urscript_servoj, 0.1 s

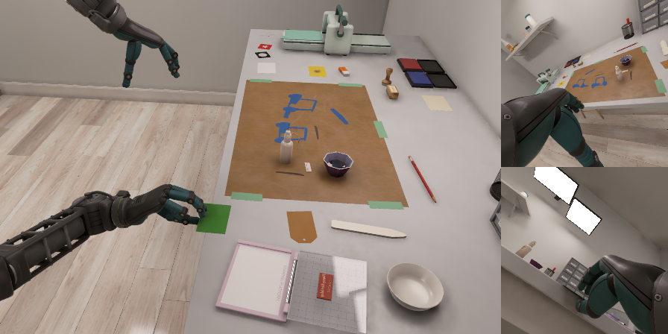R joints -12 26 -40 97 -92 -82 110, 433 -282 754, 72 -54 -44, 35 -26 90, 17, tips 15 31 124, 23 63 125, 6 64 125, -10 40 65. L joints 74 26 -82 119 40 -97 87, 460 -4 947, 0 0 -100, -100 0 0, 96, tips 15 12 123, 21 -106 124, 4 -106 125, -13 -107 122. Torso joints 392. Base. Camera 211 -848 1336, 42 68 -60, 86 -51 2
servoj([-0.2129, 0.4482, -0.6924, 1.7014, -1.6142, -1.4394, 1.9256]) # right
rq_move(209) # right
set_thumb([0.015, 0.031, 0.124]) # right
set_index([0.023, 0.063, 0.125]) # right
set_middle([0.006, 0.064, 0.125]) # right
set_ring([-0.010, 0.040, 0.065]) # right
servoj([1.2842, 0.4467, -1.4342, 2.0766, 0.6979, -1.6929, 1.5124]) # left
rq_move(0) # left
set_thumb([0.015, 0.012, 0.123]) # left
set_index([0.021, -0.106, 0.124]) # left
set_middle([0.004, -0.106, 0.125]) # left
set_ring([-0.013, -0.107, 0.122]) # left
set_torso([0.392])
set_base([0.000, 0.000, 0.0000])

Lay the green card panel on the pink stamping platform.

servoj([-0.2007, 0.4471, -0.6894, 1.6835, -1.6156, -1.4356, 1.9366]) # right
rq_move(203) # right
set_thumb([0.015, 0.030, 0.124]) # right
set_index([0.023, 0.064, 0.126]) # right
set_ring([-0.010, 0.040, 0.066]) # right
